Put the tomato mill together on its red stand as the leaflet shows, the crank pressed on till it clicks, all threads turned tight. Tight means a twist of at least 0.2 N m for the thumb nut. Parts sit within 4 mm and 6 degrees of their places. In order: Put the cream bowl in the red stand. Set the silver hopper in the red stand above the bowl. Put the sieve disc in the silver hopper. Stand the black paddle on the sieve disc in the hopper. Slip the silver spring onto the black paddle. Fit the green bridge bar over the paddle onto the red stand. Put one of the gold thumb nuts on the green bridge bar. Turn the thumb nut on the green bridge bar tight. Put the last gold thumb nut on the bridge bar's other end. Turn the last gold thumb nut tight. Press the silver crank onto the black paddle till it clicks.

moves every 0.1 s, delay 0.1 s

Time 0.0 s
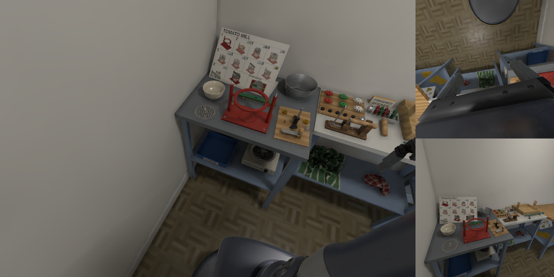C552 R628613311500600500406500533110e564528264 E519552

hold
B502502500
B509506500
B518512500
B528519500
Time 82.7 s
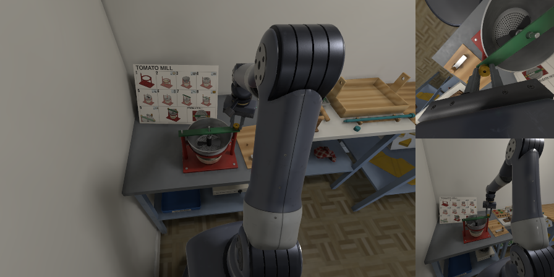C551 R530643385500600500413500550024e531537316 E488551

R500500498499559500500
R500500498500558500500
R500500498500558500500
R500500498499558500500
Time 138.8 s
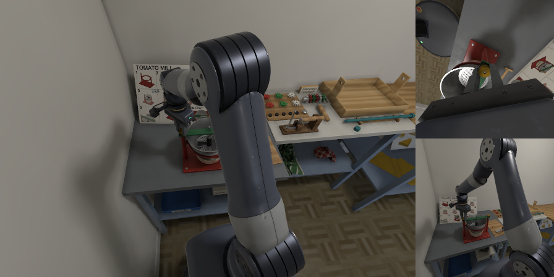C551 R477644380501600501433500574024e509540317 E488551

R501499499500517500500
R501499499500516500500
R501499499500515500500
R501499499500514500500
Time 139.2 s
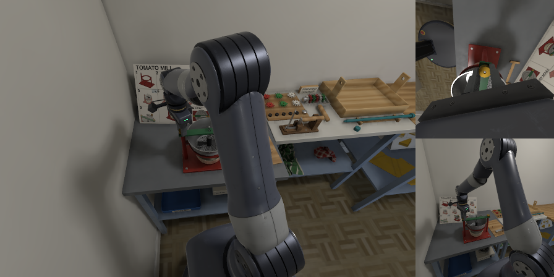C551 R477644380501600500454500589024e509540317 E488551

R501499499501515500500
R501499499501515500500
R501499499500515500500
R501499499500515500500
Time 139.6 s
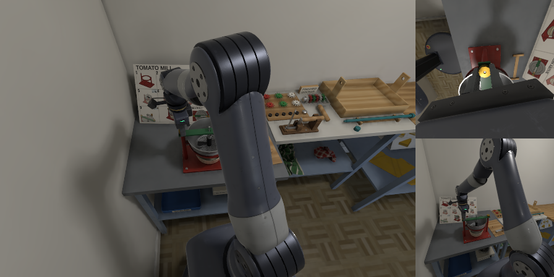C551 R477644380501600500475500597024e509540317 E488551

R501499499501515500500
R501499499501515500500
R501499499500514500500
R501499499500515500500
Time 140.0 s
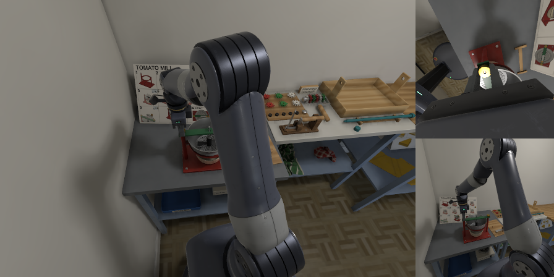C551 R477644380501600500497500600024e509540317 E488551

R501499499501515500500
R501499499501515500500
R501499499501515500500
R501499499501515500500
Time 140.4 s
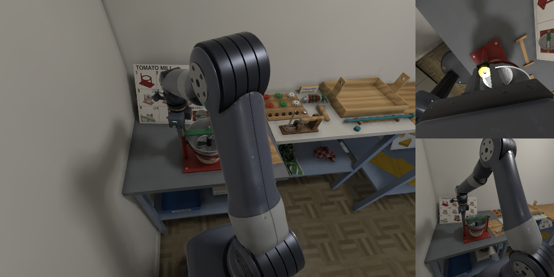C551 R477645380501600500519499598024e509540317 E488551

R501499499501515500500
R501499499500512501500
R501499499500498500500
hold
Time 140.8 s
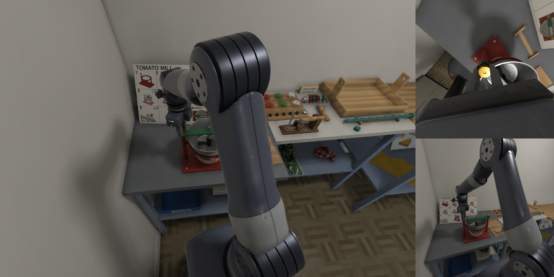C551 R477644380501600501530499595024e509540317 E488551

hold
hold
hold
R501499499500499500518
hold
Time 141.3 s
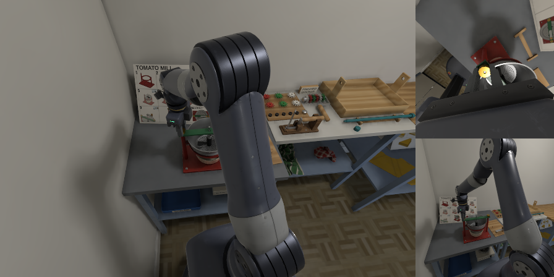C551 R477644380501600500528499596029e509540317 E488551

hold
hold
hold
hold
R501491500
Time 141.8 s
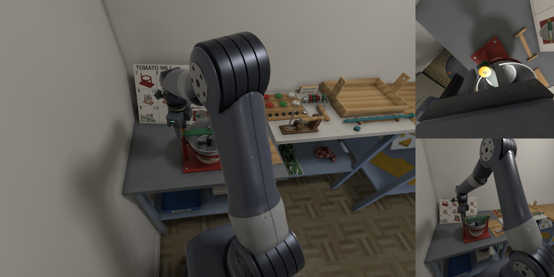C551 R477644380501600500528499596042e509540317 E488551

R502481500500499500496
R509471499500492500500
R519466499500483500500
R534473499500470500500
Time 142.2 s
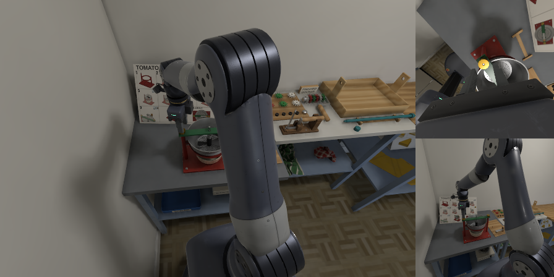C551 R481633380501600501515499599038e513537312 E488551

R545484500500459500500
R548493500500454500500
R545499499500452500500
R543504499500451500500
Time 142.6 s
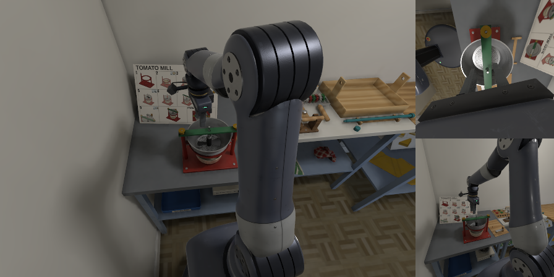C551 R500629380500600501451499587038e521533307 E488551

R541506500500450500500
R539507499499450499500
R538508499500450499500
R537510499500450500500
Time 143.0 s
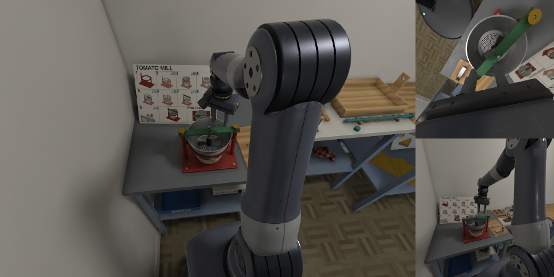C551 R517633379500600501405500530038e527532307 E488551

R535510500500451500500
R535513500500450499500
R535515499500451499500
R535518499500450499500
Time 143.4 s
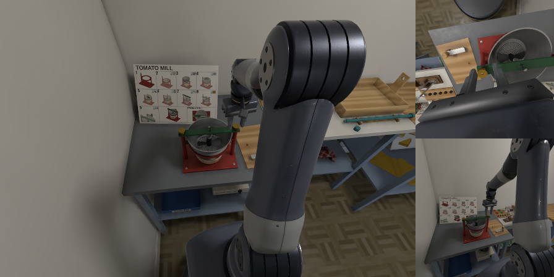C551 R533639379500600500410500457038e532533310 E488551

R533520499500450499500
R532526499500449499500
R530530500501451500500
R529539500501451500500
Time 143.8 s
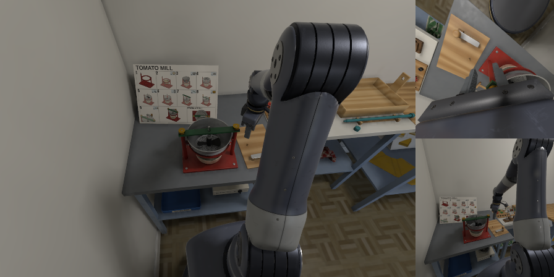C551 R546650379500600500463500407038e538537316 E488551

R525546499500453499500
R518548499500463499500
R510543500501477500500
R505533499501489500500
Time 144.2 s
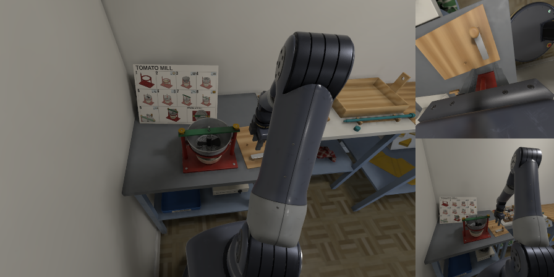C551 R554670379500600500516500401038e543545328 E488551

R501521499
R500510499
hold
hold
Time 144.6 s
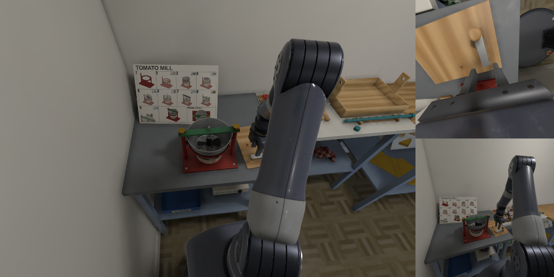C551 R555676379500600501519501402038e544549332 E488551

hold
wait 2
R499499499500499500500
hold
hold
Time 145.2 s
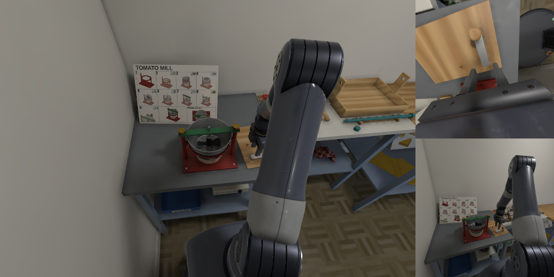C551 R555676379500600501520501402038e544548332 E488551

hold
R500508499500501500500
R500518499
R500526499500501500500
R500528498
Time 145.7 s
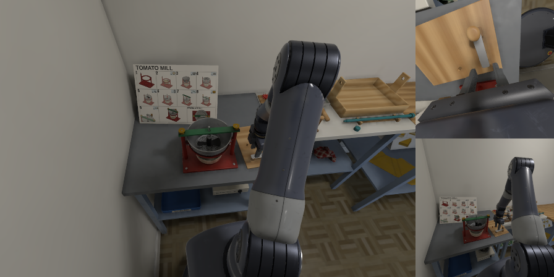C551 R554681379500600501519500402038e545552336 E488551

R500523498500501499500
R501515499
R500507499500500500500
hold
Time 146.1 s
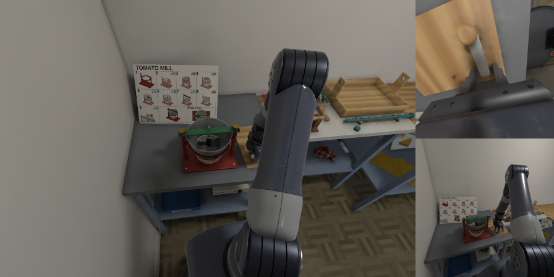C551 R555690378501600500518500402038e546557340 E488551

hold
R500500500500500500462
hold
hold
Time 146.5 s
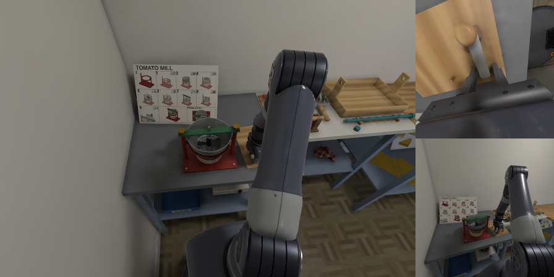C551 R554690379501600500518500402028e546558340 E488551

R500499499
hold
hold
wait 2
R501491499
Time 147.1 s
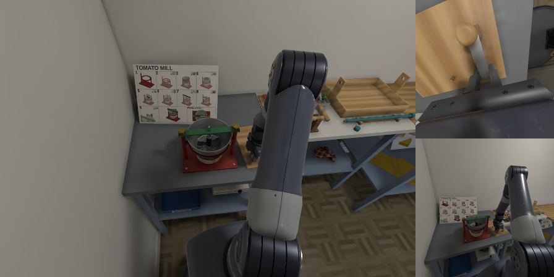C551 R554690379501600500518500402021e546558340 E488551

R500480499
R500467500
R499458500
R497451499500501500500
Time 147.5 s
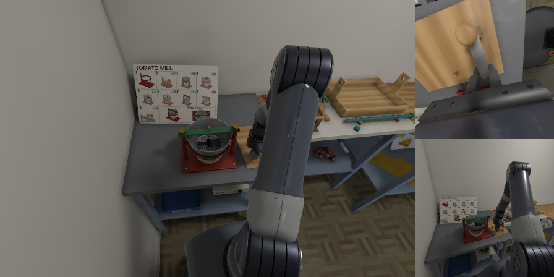C551 R554680379501600500518500402021e544549333 E488551

R495448499
R493448500500501500500
R490447502500501500500
R484450502500502500500
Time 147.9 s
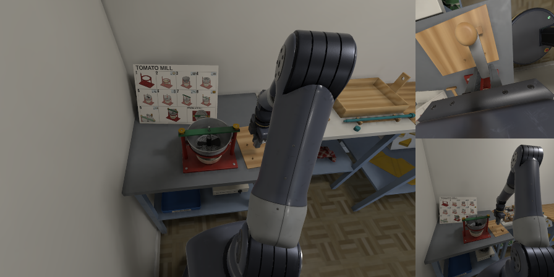C551 R552657379501600501516501401021e540538319 E488551

R477453503
R468463504499501500500
R460470506500502500500
R454475506500502501500
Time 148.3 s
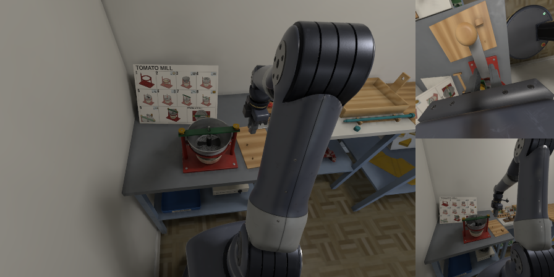C551 R540639381501600500514500401021e533534311 E488551

R452477506500502501500
R453479506
R452478506500501500500
R456480506500502500500
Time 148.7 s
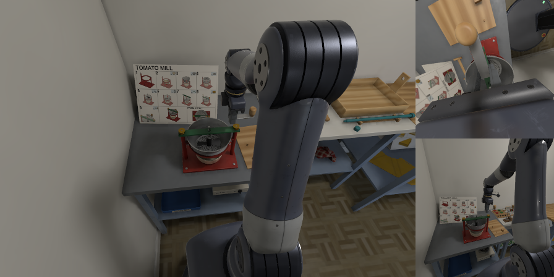C551 R520629384501600500511500401021e527533309 E488551

R459482505
R469492504
R478503503
R489512501
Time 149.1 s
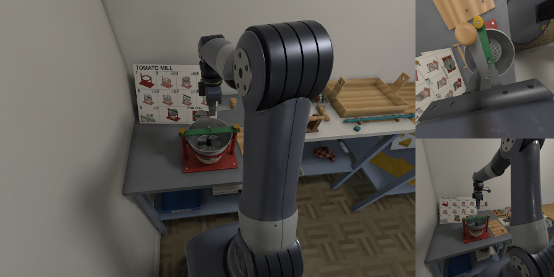C551 R503624386501600500510500400021e522534311 E488551

R497513500
R500509499
hold
hold
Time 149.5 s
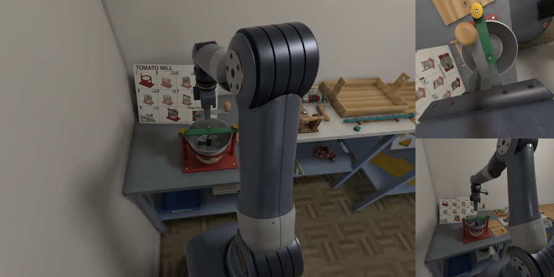C551 R501629386501600500510500400021e521535312 E488551

hold
hold
hold
R502499499
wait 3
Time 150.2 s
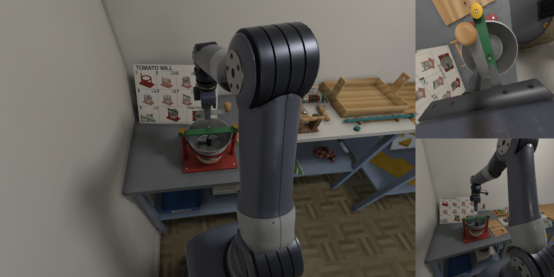C551 R502629386501600500510500400021e521535312 E488551

R503506496
R505512492
R505517490
R504518491
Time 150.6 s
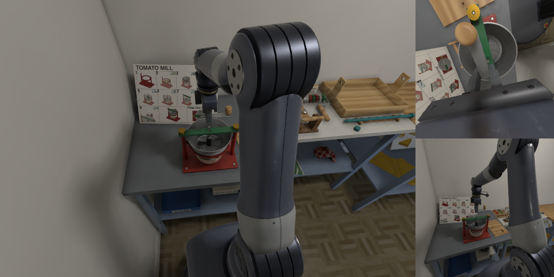C551 R503633384501600500510500400021e521535312 E488551

R503515494
R502510498
R501507500
R501506499
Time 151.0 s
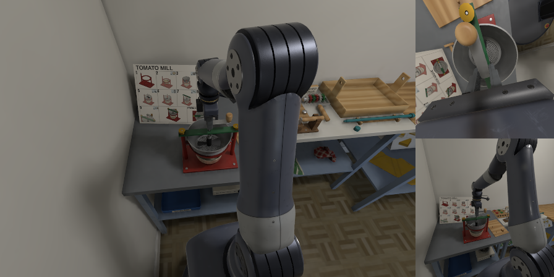C551 R504639383501600500510500400021e521536314 E488551

R501503499
hold
hold
R501503499
R501507499
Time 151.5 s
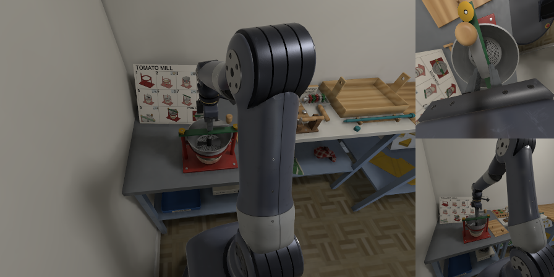C551 R504640383501600500510500400021e521536314 E488551

R500508499
R500507499
R501508499
R501510499
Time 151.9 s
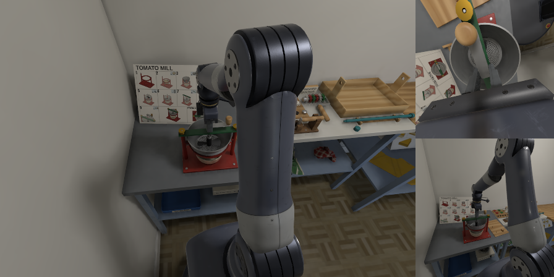C551 R503642383501600501510500400021e520537316 E488551

R501513499
R501515499499500500500
hold
hold
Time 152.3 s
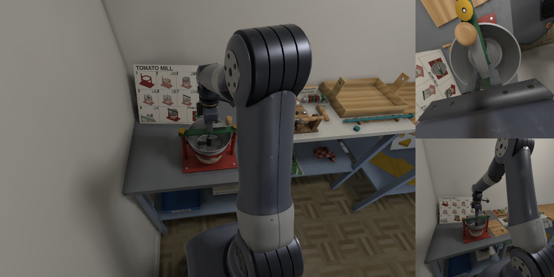C551 R503642383500600501510501400021e520537316 E488551

hold
R501511499
R501508499
R501504499
R500500499
R500498499
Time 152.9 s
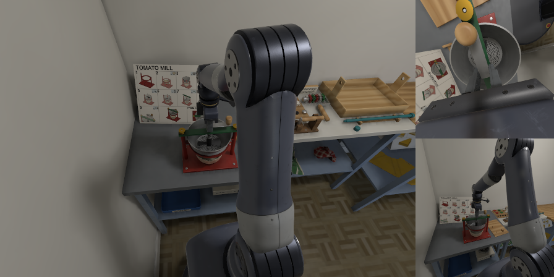C551 R504642383500600500510500400021e521537315 E488551

R501497499
R501497499
hold
hold
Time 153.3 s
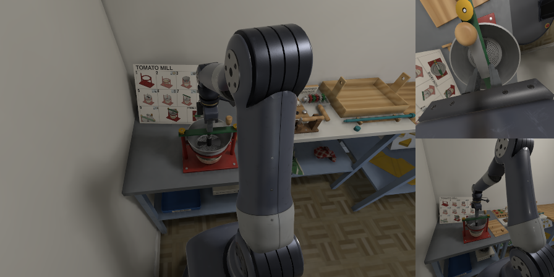C551 R504642382500600500510500400021e521537315 E488551

R501499499
R501500499500500500523
hold
hold
hold
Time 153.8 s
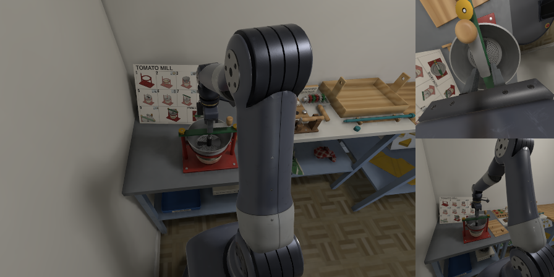C551 R504642383500600500510500400039e521537315 E488551

hold
hold
R500499499
R500492499
R501482500
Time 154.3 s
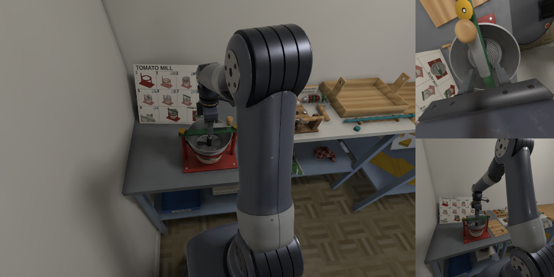C551 R503641382501600500510500400044e521536315 E488551

R501470499
R501460497
R501455489
R503457480
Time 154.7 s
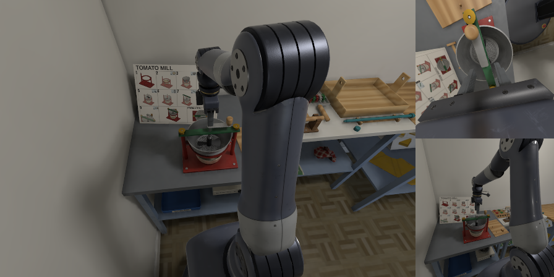C551 R504625381501600500510500400044e523532306 E488551

R504467470
R504478465
R503488470
R503494479
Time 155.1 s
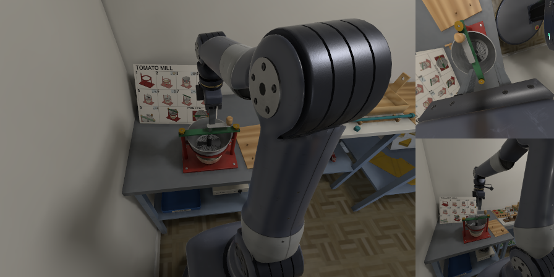C551 R505615368501600500510500400044e526527292 E488551

R502498490
hold
hold
hold
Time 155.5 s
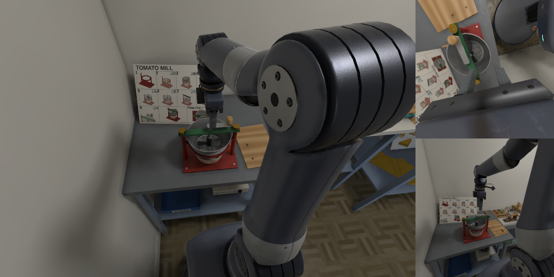C551 R505614365501600500510500400044e527527290 E488551

hold
hold
hold
hold
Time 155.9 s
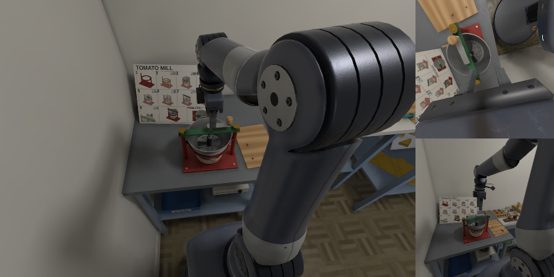C551 R505614365501600500510500400044e527527290 E488551

hold
hold
hold
hold
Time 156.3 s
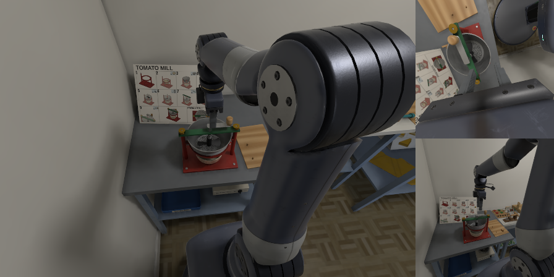C551 R505614365501600500510500400044e527527290 E488551

done
